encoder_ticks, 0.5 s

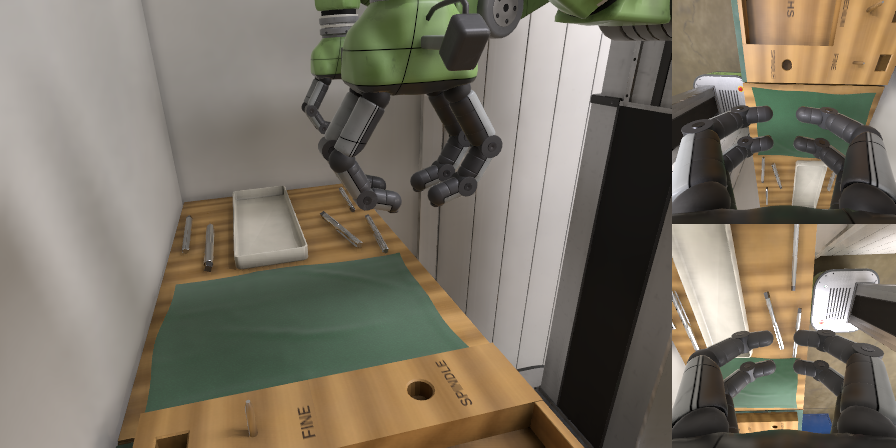R joints -16 -31 88 54 124 143 -41, 439 -94 163, -1 0 -100, -100 -1 1, 19, tips 18 -18 131, 18 18 131, -18 18 131, -18 -17 131. L joints 13 -18 80 53 116 153 -78, 478 291 185, 0 0 -100, 100 0 0, 22, tips 18 19 131, 18 -19 130, -18 -19 130, -18 19 130. Torso joints 783. Base. Camera 599 606 314, -18 -90 -40, -98 21 -5
1867,1698,3045,2657,3456,3679,1584,19,18,-18,131,18,18,131,-18,18,131,-18,-17,131,2200,1849,2954,2647,3363,3794,1163,22,18,19,131,18,-19,130,-18,-19,130,-18,19,130,783,0,0,2048

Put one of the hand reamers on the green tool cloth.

1866,1700,3045,2662,3444,3695,1572,19,18,-18,130,18,18,131,-18,18,131,-18,-18,131,2199,1847,2969,2634,3364,3792,1165,22,18,19,131,18,-20,131,-18,-20,131,-18,20,131,769,0,0,2048
